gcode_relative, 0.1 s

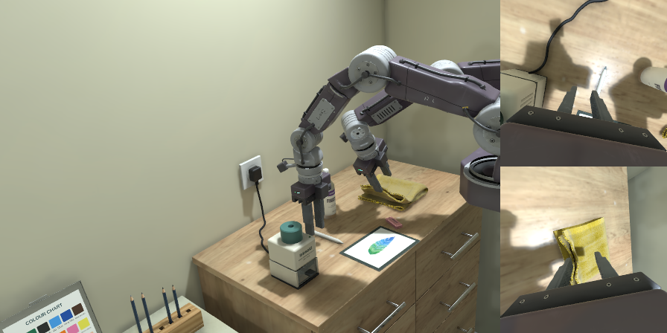R 490 -23 75, 2 -52 -85, 4 -85 52, 51. L 499 290 60, 0 0 -100, 4 -100 0, 33. Camera -308 1177 762, 70 -60 -39, -68 -72 -12

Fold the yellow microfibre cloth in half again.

T1 G91 G1 X-1.9 Y-17.0 Z5.2 A2.7 B0.2 C0.1 S50.9
T2 G91 G1 X0.5 Y-11.5 Z-0.3
